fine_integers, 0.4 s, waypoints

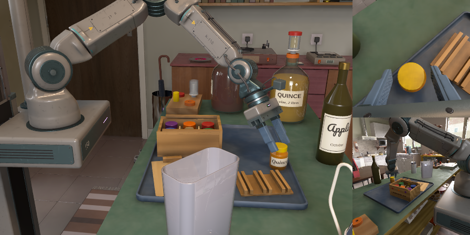R 706 -62 77, 44 -37 -82, -64 -77 0, 57. Camera 478 -916 466, -6 94 -35, 100 6 -1
70645,-6202,7736,26458,-9574,8365,5687

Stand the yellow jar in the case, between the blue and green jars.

70645,-6162,7554,26458,-9582,8369,1687
